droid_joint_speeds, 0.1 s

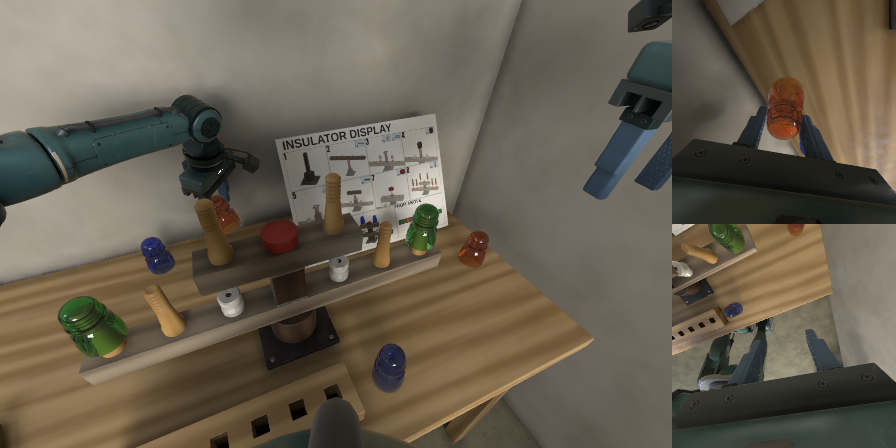R joints 139 62 -110 108 -61 106 32, 372 -298 376, 1 0 -100, 24 -97 0, 59. L joints 93 31 -99 63 82 -80 -72, 628 259 154, 18 15 -97, -95 29 -14, 46. Torso joints 356. Base. Head 0 40. Camera 114 0 534, 76 0 -64, 0 -100 0

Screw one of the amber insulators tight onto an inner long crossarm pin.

[0.01, -0.01, 0.00, -0.02, 0.01, 0.01, -0.01, 0.46, 0.16, 0.22, 0.17, 0.26, 0.24, -0.27, 1.14, 0.67, -0.007, 0.000, 0.000, 0.00, 0.00, 0.00]
